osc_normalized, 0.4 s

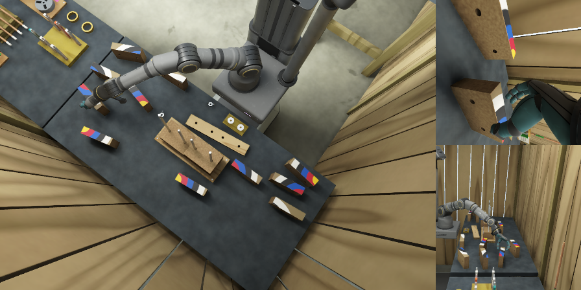R 555 -469 103, -12 -63 -77, 98 -18 0, 54, tips 13 6 104, 18 72 105, 3 73 105. Base. Camera 575 231 1296, -16 -11 -98, -60 80 0

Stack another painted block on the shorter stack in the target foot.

[-0.005, -0.003, -0.003, 0.000, 0.000, 0.000, -0.34, 0.000, 0.000, 0.000, 0.000, 0.000, 0.000, 0.000, 0.000, 0.000, 0.000, 0.000, 0.000]
